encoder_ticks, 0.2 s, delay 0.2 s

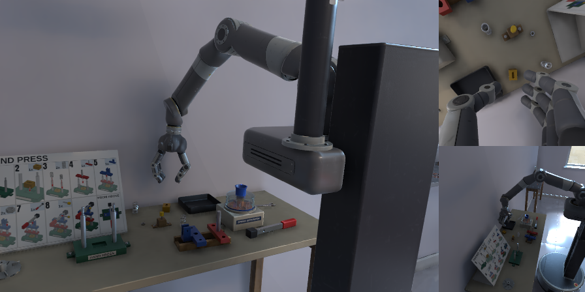R joints -9 66 5 68 -15 54 -65, 720 160 150, -2 7 -100, 47 88 6, 43, tips 0 -34 176, 30 32 178, 0 32 178, -30 32 178. Torso joints 979. Base. Camera -539 572 558, 88 -44 -20, -43 -90 5
1947,2794,2109,2826,1875,2663,1310,43,0,-34,176,30,32,178,0,32,178,-30,32,178,979,0,0,2048

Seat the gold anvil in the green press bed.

1928,2855,2107,2782,1862,2617,1307,43,0,-34,176,30,31,178,0,31,178,-30,31,178,979,0,0,2048
